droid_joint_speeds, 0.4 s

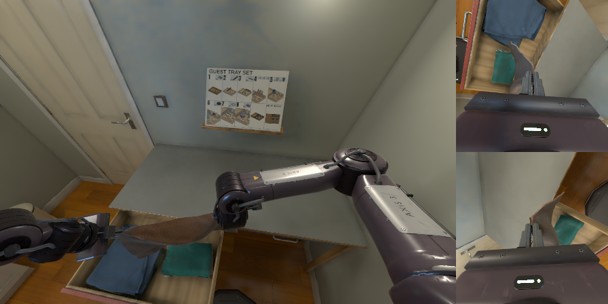R joints 80 16 -98 116 -83 -44 81, 418 6 1095, 49 10 -87, -82 -27 -50, 4. L joints 13 118 -51 140 -28 -20 41, 329 376 1102, 37 6 -93, 90 22 37, 3. Torso joints 937. Base. Head 0 43. Camera 144 -8 1653, 73 0 -69, 0 -100 -1

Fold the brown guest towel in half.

[0.00, 0.05, 0.00, 0.01, 0.05, 0.00, -0.06, 1.00, -0.01, -0.04, 0.07, 0.00, -0.08, -0.02, 0.05, 1.00, 0.000, -0.059, 0.203, -0.182, 0.00, 0.00]
